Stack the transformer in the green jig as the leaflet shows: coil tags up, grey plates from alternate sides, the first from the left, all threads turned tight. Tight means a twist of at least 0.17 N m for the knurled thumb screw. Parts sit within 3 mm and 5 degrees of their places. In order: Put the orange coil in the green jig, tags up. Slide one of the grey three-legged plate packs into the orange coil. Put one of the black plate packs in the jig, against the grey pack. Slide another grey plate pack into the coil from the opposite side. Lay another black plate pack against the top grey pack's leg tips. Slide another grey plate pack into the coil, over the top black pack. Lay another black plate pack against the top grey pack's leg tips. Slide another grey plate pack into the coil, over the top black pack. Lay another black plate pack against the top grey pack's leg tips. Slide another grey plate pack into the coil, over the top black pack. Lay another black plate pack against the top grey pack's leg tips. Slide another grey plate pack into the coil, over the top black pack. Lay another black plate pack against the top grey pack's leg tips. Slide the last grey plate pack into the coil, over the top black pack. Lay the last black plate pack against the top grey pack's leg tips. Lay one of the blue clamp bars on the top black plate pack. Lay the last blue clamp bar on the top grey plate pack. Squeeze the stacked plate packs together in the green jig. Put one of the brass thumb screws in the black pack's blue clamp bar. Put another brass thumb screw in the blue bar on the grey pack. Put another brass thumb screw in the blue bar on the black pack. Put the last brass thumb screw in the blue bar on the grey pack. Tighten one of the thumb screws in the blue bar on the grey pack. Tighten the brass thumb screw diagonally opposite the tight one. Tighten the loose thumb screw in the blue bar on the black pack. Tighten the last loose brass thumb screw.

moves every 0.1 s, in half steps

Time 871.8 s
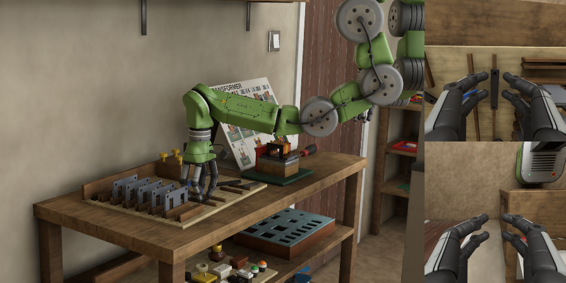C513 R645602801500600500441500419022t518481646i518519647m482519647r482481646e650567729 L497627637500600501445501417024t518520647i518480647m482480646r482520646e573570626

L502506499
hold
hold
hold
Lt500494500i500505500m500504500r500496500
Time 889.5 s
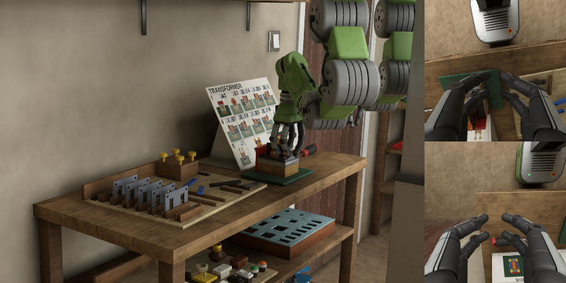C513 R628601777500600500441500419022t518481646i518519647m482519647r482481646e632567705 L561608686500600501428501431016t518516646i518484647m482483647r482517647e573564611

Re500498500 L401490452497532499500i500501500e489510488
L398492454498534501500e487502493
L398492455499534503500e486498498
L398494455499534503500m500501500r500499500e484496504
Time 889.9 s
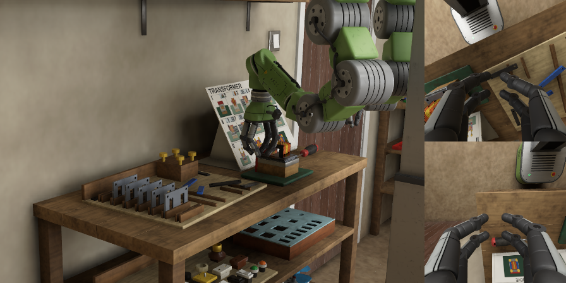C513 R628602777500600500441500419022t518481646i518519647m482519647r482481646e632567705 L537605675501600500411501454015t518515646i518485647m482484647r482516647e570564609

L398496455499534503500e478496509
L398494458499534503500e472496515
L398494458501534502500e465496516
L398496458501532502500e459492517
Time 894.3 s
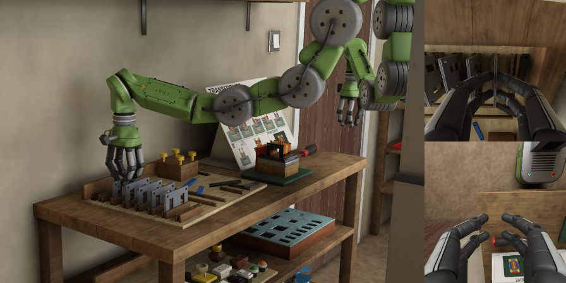C513 R628601777500600500441500419022t518481646i518519647m482519647r482481646e632566705 L446618640500600500416500554003t518509647i518490647m482490647r482509647e520562617

Lt500499500i500501500m500501500r500499500
Lt500488493i500519490m500518490r500482490
Lt500477485i500534477m500534477r500467478
Lt500469479i500543466m500543467r500458467
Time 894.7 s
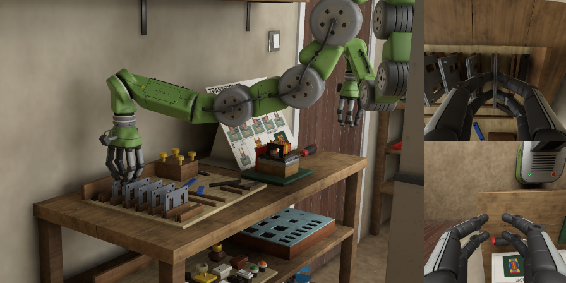C513 R627601777500600500441500419022t518481646i518519647m482519647r482481646e632566705 L446618640501600500416500554000t518507646i518492646m482493646r482507646e520562617

Lt500471480i500542467m500541468
Lr500459469
hold
Lr500460469
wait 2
L502490499
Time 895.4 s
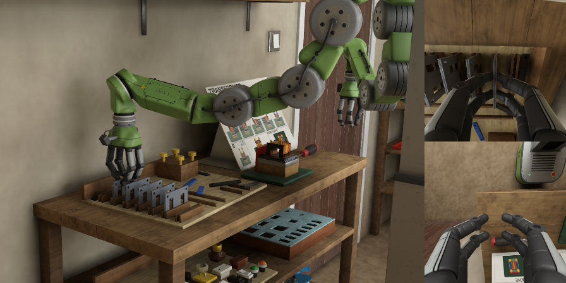C513 R628601777500600500441500419022t518481646i518519647m482519647r482481646e632566705 L446618640501600500416500554000t518506645i518492646m482493646r482507646e520562617

L502480499
L502468499
L502456499500498500500
L504440503502494495500
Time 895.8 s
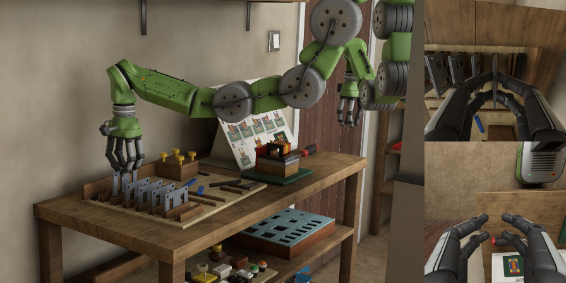C513 R628601777500600500441500419022t518481646i518519647m482519647r482481646e632566705 L446610640501600501415500553000t518506645i518492646m482493646r482507646e519560617

L510430511503492487500
L521432523502486479500
L531440538504478469500
L544456556508472462500
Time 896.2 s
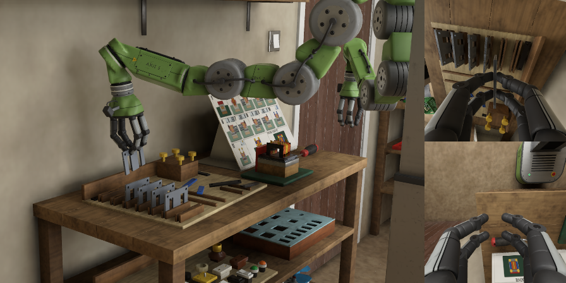C513 R628601777500600500441500419022t518481646i518519647m482519647r482481646e632566705 L452596647518598505410514542000t518506645i518492646m482493646r482507646e514546619

L557476567508470458500
L566496572507470456500e479452524
L573508573508470458500e486484521
L579516567509470457500e497508515
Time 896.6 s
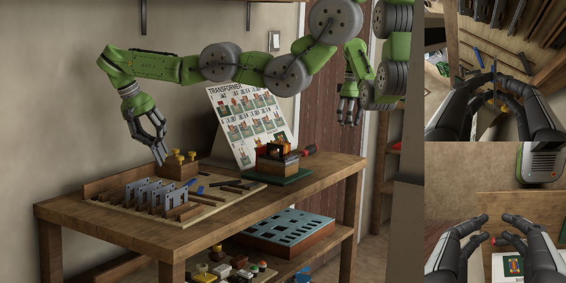C513 R627601777500600500441500419022t518481646i518519647m482519647r482481646e632566705 L467596663545587518412541523000t518506645i518492646m482493646r482507646e511536624

L584520563508470455500e506524508
L589522555508468455500e519536502
L594522548509468457500e533548494
L599520539509470457500e545560486
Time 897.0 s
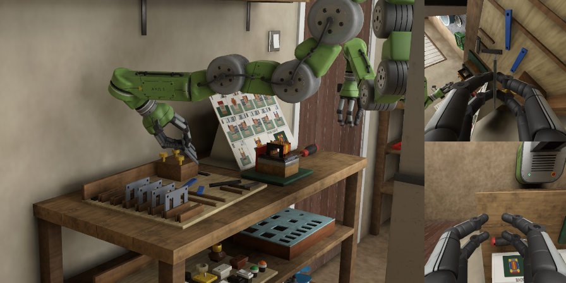C513 R628601777500600500441500419022t518481646i518519647m482519647r482481646e632566705 L487601676564568535425566507000t518506645i518492646m482493646r482507646e516544624

L602522533508470455500e555566481
L604522528508468455500
L607520524508468455500
L608522523510470454500
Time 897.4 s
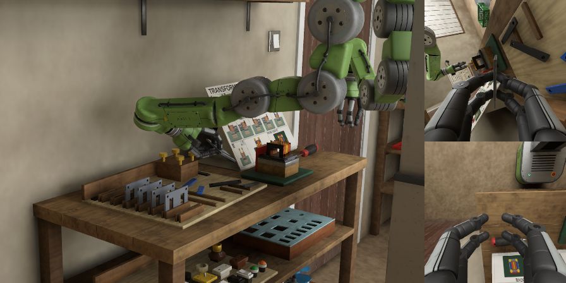C513 R628602777500600500441500419022t518481646i518519647m482519647r482481646e632566705 L506604682571547552446584497000t518506645i518492646m482493646r482507646e531557619

L608524521510470454500
L606526522508470455500
L602530524508470455500
L591532523509472460500
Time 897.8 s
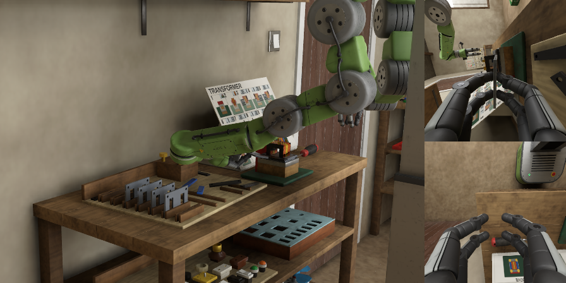C513 R628601777500600500441500419022t518481646i518519647m482519647r482481646e632566705 L529609688568521570477597494000t518506645i518492646m482493646r482507646e550567612

L574530522508476467500
L551524516505482475500
L532518510503488483500
L515508503503494492500
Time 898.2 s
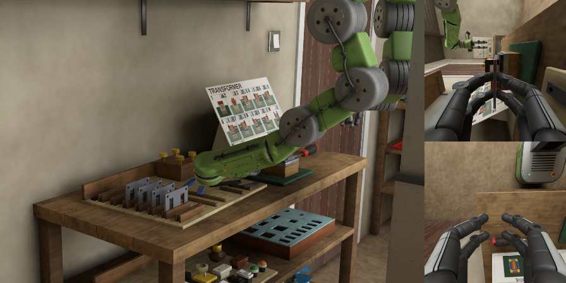C513 R628602777500600500441500419022t518481646i518519647m482519647r482481646e632566705 L541614693560506580497600495000t518506645i518492646m482493646r482507645e560572608

hold
L501500497
hold
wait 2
L502498499
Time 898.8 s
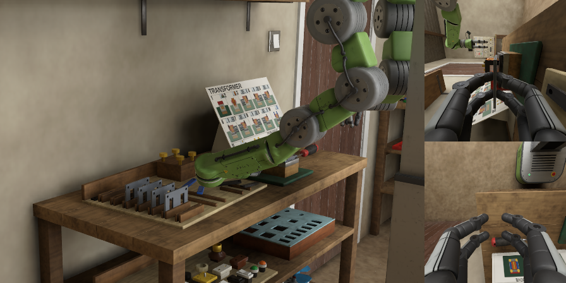C513 R628602777500600500441500419022t518481646i518519647m482519647r482481646e632566705 L541614693560505580497600496000t518506645i518492646m482493646r482507645e561572608

L504500500502500499500
L506502504
L505502506503500501500
L505502506
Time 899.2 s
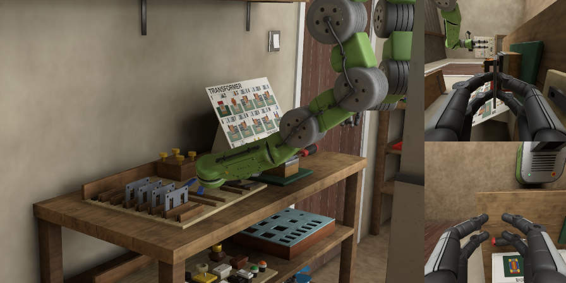C513 R628602777500600500441500419022t518481646i518519647m482519647r482481646e632566705 L542615694560504580497600497000t518506645i518492646m482493646r482507645e561573608

L507500505
L507500505
L506500508501498502500
L506500508
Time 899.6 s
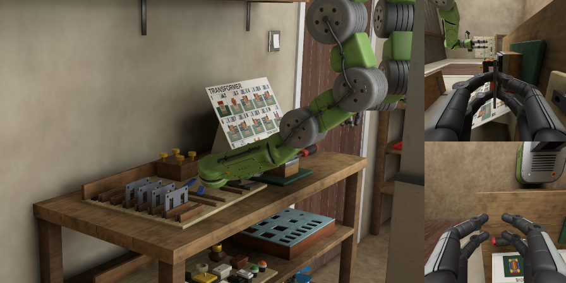C513 R628602777500600500441500419022t518481646i518519647m482519647r482481646e632566705 L543616696559504580497600497000t518506645i518492646m482493646r482507645e561573609

L505500506
L505500506
L508500507
L508498507
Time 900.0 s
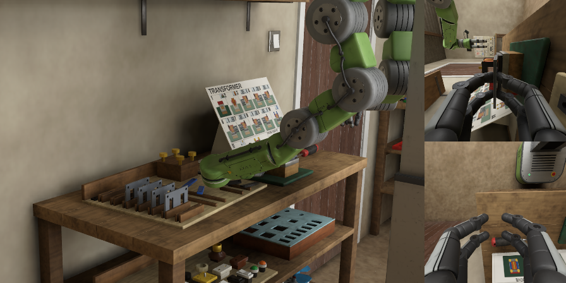C513 R628602777500600500441500419022t518481646i518519647m482519647r482481646e632566705 L545616698559504581496600497000t518506645i518492646m482493646r482507645e562574609

L505498506
L505498506
L508498507
L508498507t500472482i500542466r500460470
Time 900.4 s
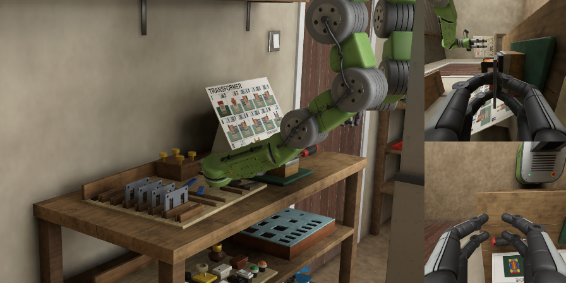C513 R628602777500600500441500419022t518481646i518519647m482519647r482481646e632566705 L546616700559504581496600497000t518506645i518492646m482493646r482507645e562574610

L507500505
L505500506
L508498507
L508498507
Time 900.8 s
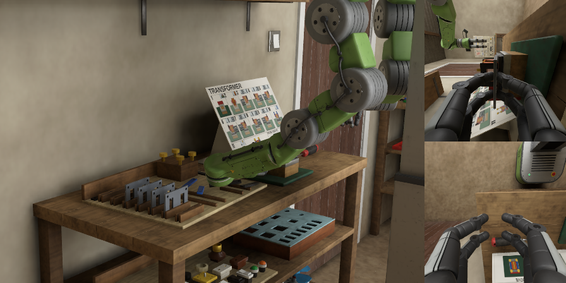C513 R628602777500600500441500419022t518481646i518519647m482519647r482481646e632566705 L548616702559504581496600497000t518506645i518492646m482493646r482507646e562574610

L507500505
L505502506
L507502505
L506502504
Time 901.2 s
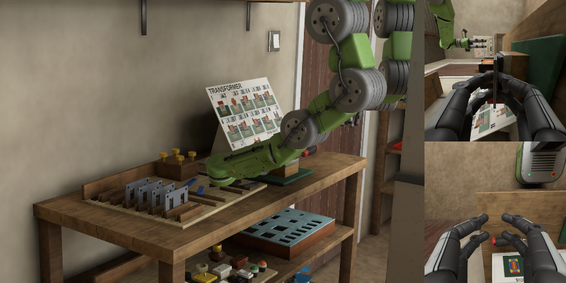C513 R628602777500600500441500419022t518481646i518519647m482519647r482481646e632566705 L549617704559504581496600497000t518506645i518492646m482493646r482507646e562574610

L504504503
hold
hold
L501500497
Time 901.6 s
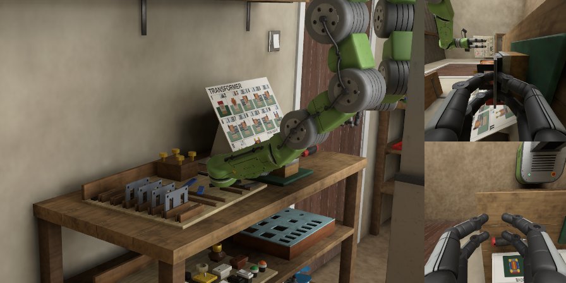C513 R628602777500600500441500419022t518481646i518519647m482519647r482481646e632566705 L549617705559504581497600498000t518506645i518493646m482493645r482507646e562574611

hold
hold
Lt500473483i500540469m500539471r500461472
Lt500486493i500522488m500521489r500479489
Lt500501500i500501500m500501500r500499500
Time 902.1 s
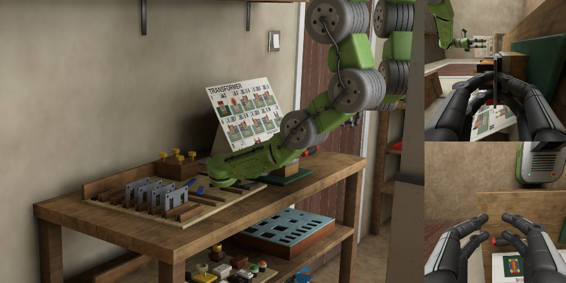C513 R628602777500600500441500419022t518481646i518519647m482519647r482481646e632566705 L549617705559504581497600498000t518507646i518492646m482493646r482507646e562575611

Li500499500m500499500r500501500
Lt500501500i500499500m500499500
Lt500501499i500499499m500499499r500501499
Lt500502499i500498499m500498499r500502499
Lt500509500i500491500m500491500r500509500
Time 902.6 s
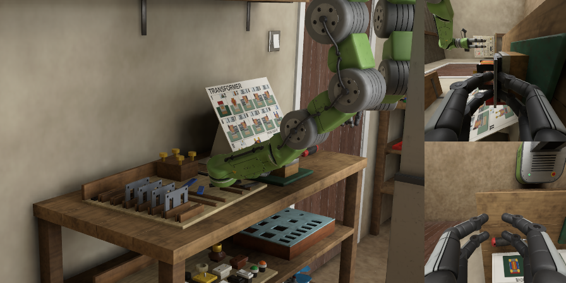C513 R628602777500600500441500419022t518481646i518519647m482519647r482481646e632566705 L549617705559504581496600497005t518510646i518489646m482490646r482510646e562574611

Lm500491501
Lt500506501
hold
L498498496498500501500
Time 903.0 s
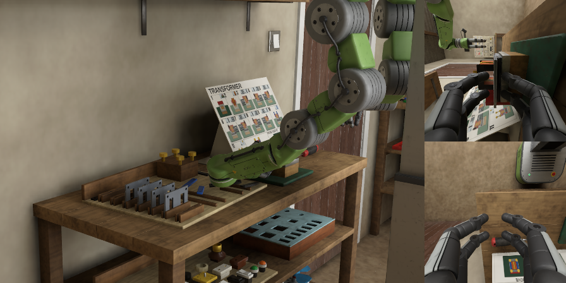C513 R628602777500600500441500419022t518481646i518519647m482519647r482481646e632566705 L549617705559504581496600497021t518518646i518481646m482482647r482519646e562574611

L495498491495500503500
L492498484491502505500
L489498479487502509500
L487496480480500515500
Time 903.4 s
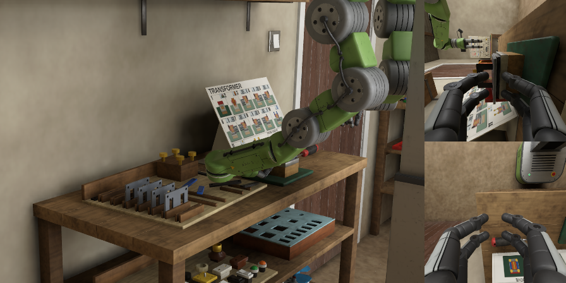C513 R628602777500600500441500419022t518481646i518519647m482519647r482481646e632566705 L547617702559512580492599491022t518519647i518481646m482481647r482519646e563573609

L487498480475500517500
L492500484473500518500
L495502489472502519500
L496502493471502522500
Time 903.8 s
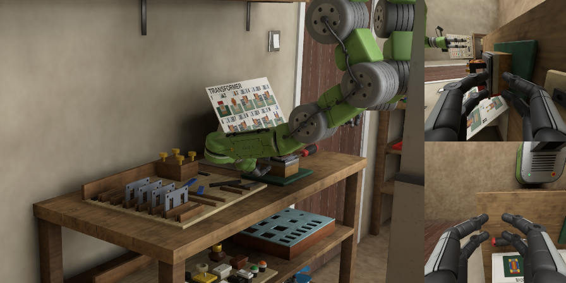C513 R628602777500600500441500419022t518481646i518519647m482519647r482481646e632566705 L545618699556536575479593471022t518519647i518481646m482481647r482519646e567569606

L497502495471500522500e510476497
L501502497474500520500
L502502499478500518500
L505502502482500514500
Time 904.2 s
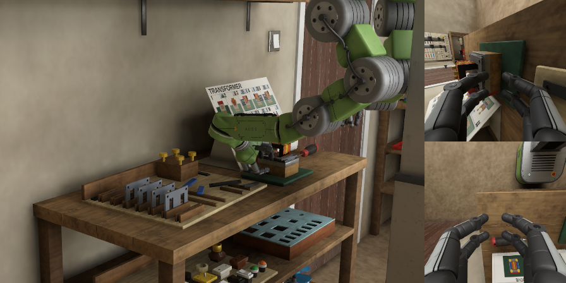C513 R628602777500600500441500419022t518481646i518519647m482519647r482481646e632566705 L545620698549558565465581453022t518519647i518481646m482481647r482519646e569565606

L508498507488500508500
L510500511494500505500
L511500512496500502500
L510498511
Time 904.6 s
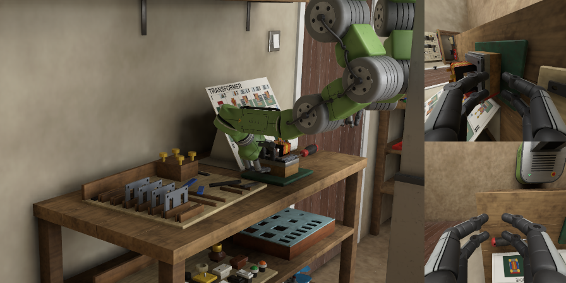C513 R628602777500600500441500419022t518481646i518519647m482519647r482481646e632566705 L547620701546564561462577448022t518519647i518481646m482481647r482519646e569564606

L509498509
L507498505
L506498504
hold
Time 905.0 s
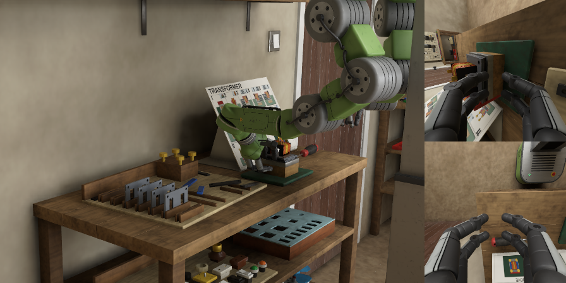C513 R628602777500600500441500419022t518481646i518519647m482519647r482481646e632566705 L548620702546564561462576448022t518519647i518481646m482481647r482519646e569564607

hold
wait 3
L502500499
L503500501
L503498501
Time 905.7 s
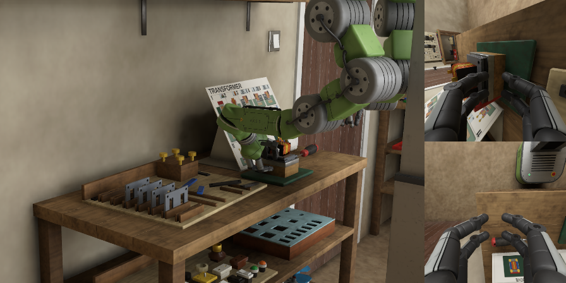C513 R628602777500600500441500419022t518481646i518519647m482519647r482481646e632566705 L548620703546564561462577448022t518519647i518481646m482481647r482519646e569564607

L503498501
L503498501
L503500501
hold
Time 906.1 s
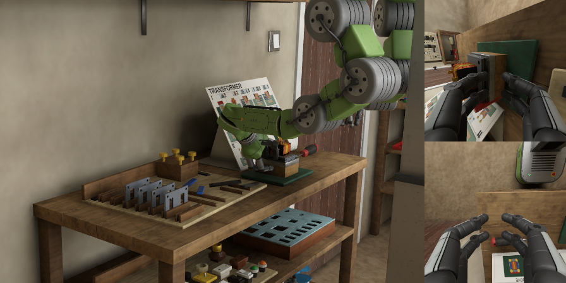C513 R628602777500600500441500419022t518481646i518519647m482519647r482481646e632566705 L549620704546564561462577448022t518519647i518481646m482481646r482519646e569564607

hold
Li500500501
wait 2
L497494495t500501500i500498500m500498500r500501500
L494490488
L486486482496496502500t500501500
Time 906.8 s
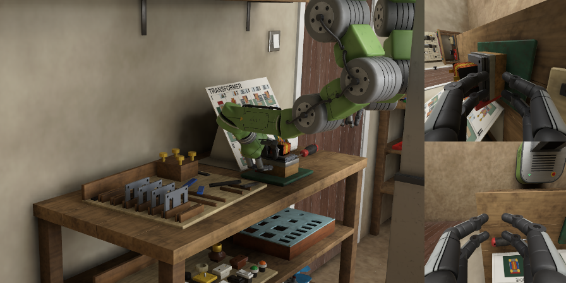C513 R628602777500600500441500419022t518481646i518519647m482519647r482481646e632566705 L548619703546564561462577448023t518519647i518480647m482480647r482519646e569564607

L479482481492488502500e506502490
L469480484487478500500e508504489
L463484490481468498500e507502492
L461488495474458498500e505502497
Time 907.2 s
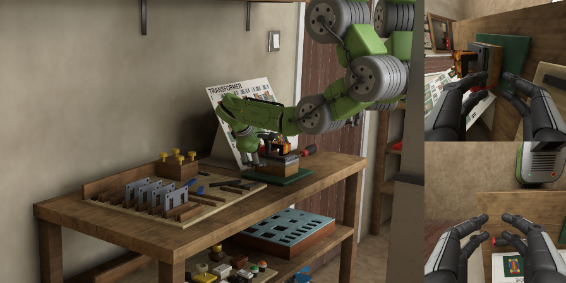C513 R628602777500600500441500419022t518481646i518519647m482519647r482481646e632566705 L542616700538569561469572438024t518520647i518480647m482480646r482520646e570564605

L460492500468452499500e501500502
L461494498467448501500e499500507
L465492493467446501500e497498508
Re500498500 L476492483468446499500e499500507
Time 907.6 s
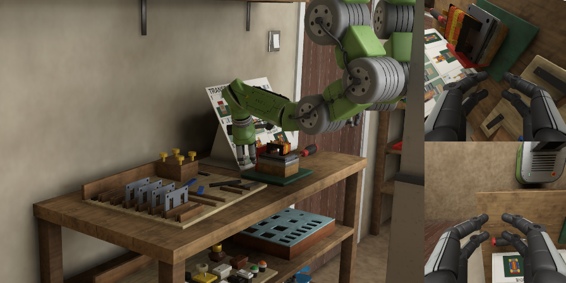C513 R628602777500600500441500419022t518481646i518519647m482519647r482481646e632566705 L532615699514585551502552414024t518520647i518480647m482479647r482520646e570564606

Re500496500 L486492473468448499500e501500506
Re500496500 L502494465466448499500e504500503
Re500496500 L512494462466446499500e505500504
L518500461466446499500e502500508
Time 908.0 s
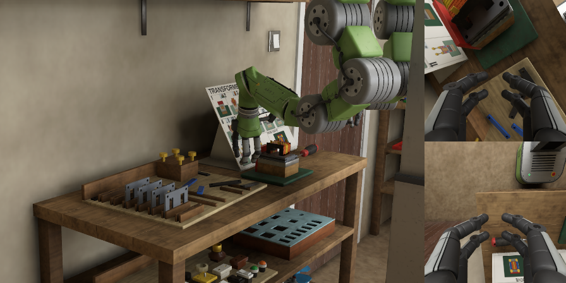C513 R628601777500600500441500419022t518481646i518519647m482519647r482481646e632566705 L531614692498595531538529412024t518520647i518480647m482479647r482520646e571564606

Re500498500 L521504462466448499500e497500517
L522510464465448498500e495494525
L520516469467448497500e491494531
L517520476470452498500e491492534
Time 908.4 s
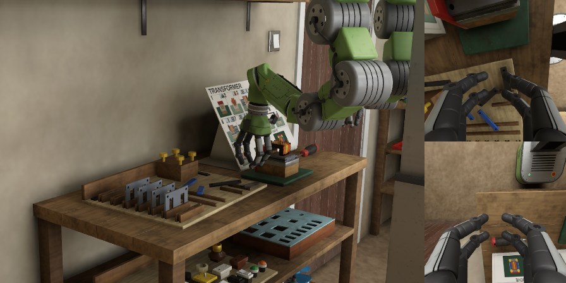C513 R628601777500600500441500419022t518481646i518519647m482519647r482481646e632565704 L535616684492600504571509430024t518520647i518480647m482479647r482520646e570564611

L513522482475460499500
L507518487482472500500
L505512493488482499500
L503506496
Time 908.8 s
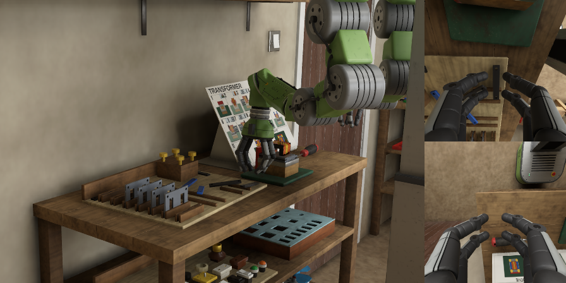C513 R628602777500600500441500419022t518481646i518519647m482519647r482481646e632565704 L537620681493599487585499447024t518520647i518480647m482479647r482520646e569562617

hold
L500500496500500500500
hold
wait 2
L501502497
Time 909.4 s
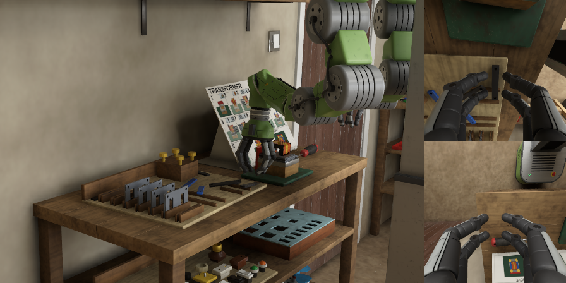C513 R628602777500600500441500419022t518481646i518519647m482519647r482481646e632565704 L537621681493599487586499448024t518520647i518480647m482479647r482520646e568561617

L501508497
L503514496503500501500
L503518496
L503522496
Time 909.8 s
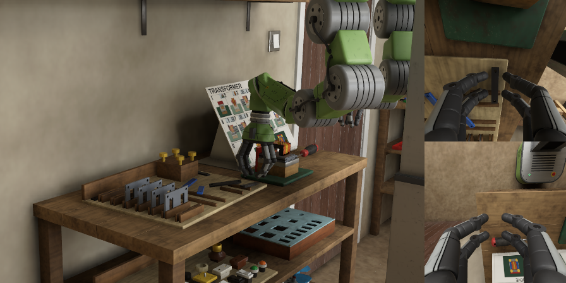C513 R628602777500600500441500419022t518481646i518519647m482519647r482481646e632565704 L537624681493599487586499448024t518520647i518480647m482479647r482520646e569563616

L501522497503500501500
L501520497
L501514497
L501510497
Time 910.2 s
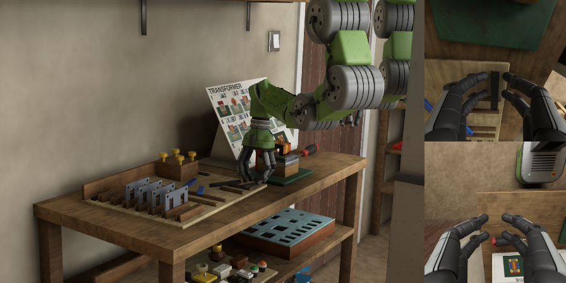C513 R628602777500600500441500419022t518481646i518519647m482519647r482481646e632565704 L537628681493599488586500448024t518520647i518480647m482479646r482520646e569565616

L501504497
L501502497
hold
hold
Lt500495500i500505500m500505500r500495500
